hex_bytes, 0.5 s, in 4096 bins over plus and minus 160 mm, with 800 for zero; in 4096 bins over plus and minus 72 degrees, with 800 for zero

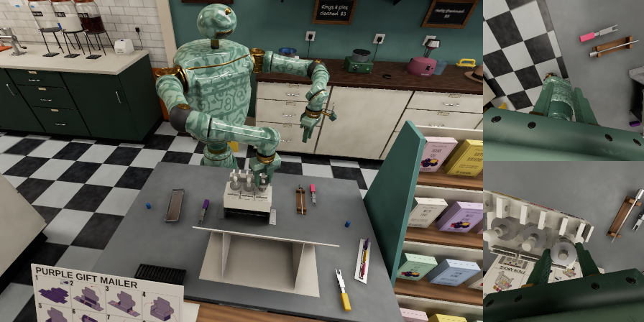R 90 660 638, 0 100 0, 93 0 38, 42. L 309 621 883, -1 100 0, -62 0 -79, 34. Base. Camera 858, 0 66 76, 100 -1 0

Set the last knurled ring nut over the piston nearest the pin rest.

7FD8018C8800800800B2D800800800800800800B0E800800800
